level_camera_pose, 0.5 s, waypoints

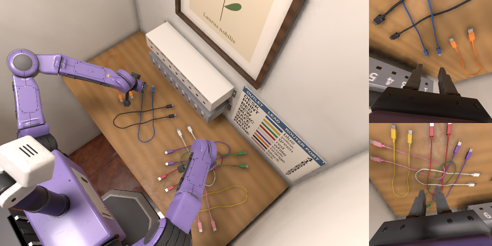R 89 1046 283, 8 99 7, -63 0 78, 26. L -194 1084 673, 19 87 46, -92 0 39, 41. Base. Camera 1220, 1 91 40, 100 -1 0
R522762321508599507437500578026 L451771418519587546408500539041 B500500500

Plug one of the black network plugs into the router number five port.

L448790426497587549400499494034
